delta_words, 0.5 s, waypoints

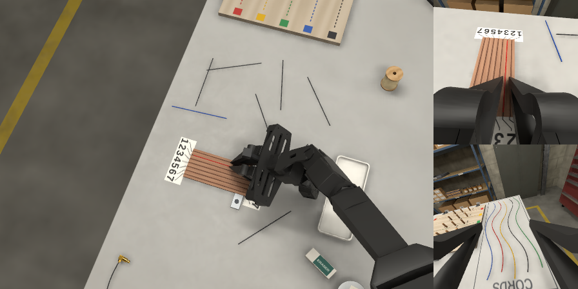R 441 771 1046, -87 41 28, 37 16 91, 66. L -16 926 326, -65 72 23, 32 -1 95, 8. Camera 941, -5 93 37, 100 6 0

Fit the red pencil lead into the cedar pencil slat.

R right 0 L left 8 up 29 away 17 tipaway 2 ccw 1 tipleft 1 open 6
